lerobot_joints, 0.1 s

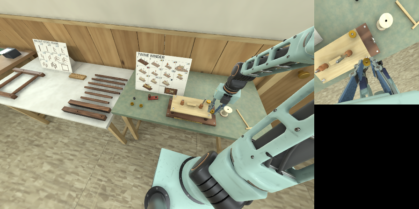R joints 35 19 26 123 -13 41 -169, 407 -83 146, -1 0 -100, -19 -98 1, 25. Torso joints 386. Base. Camera -11 155 691, 55 16 -82, 27 -96 0
{"j1.pos": 35.4, "j2.pos": 19.1, "j3.pos": 26.4, "j4.pos": 123.1, "j5.pos": -13.3, "j6.pos": 41.2, "j7.pos": -169.2, "grip.pos": 18, "t1.pos": 386.1, "forward.pos": 0.0, "left.pos": 0.0, "turn_left.pos": 0.0}

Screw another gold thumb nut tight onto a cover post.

{"j1.pos": 35.6, "j2.pos": 20.3, "j3.pos": 26.8, "j4.pos": 123.6, "j5.pos": -15.0, "j6.pos": 39.7, "j7.pos": -168.1, "grip.pos": 0, "t1.pos": 386.8, "forward.pos": 0.1, "left.pos": -0.2, "turn_left.pos": 0.0}
